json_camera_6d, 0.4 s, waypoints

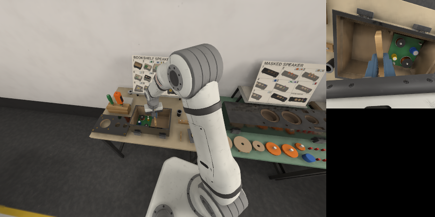R -61 56 768, 0 62 79, -98 15 -12, 11. Base. Head 21 51. Camera 806, 0 -62 -78
{"arm": {"position": [-0.061, 0.056, 0.768], "rotation": [0.190, 0.773, -0.605, -0.982, 0.148, -0.120], "gripper": 0.011}, "base": [0.000, 0.000, 0.000], "head": [0.358, 0.898]}

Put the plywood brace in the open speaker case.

{"arm": {"position": [-0.061, 0.064, 0.778], "rotation": [0.118, 0.786, -0.607, -0.988, 0.030, -0.153], "gripper": 0.000}, "base": [0.000, 0.000, 0.000], "head": [0.358, 0.898]}
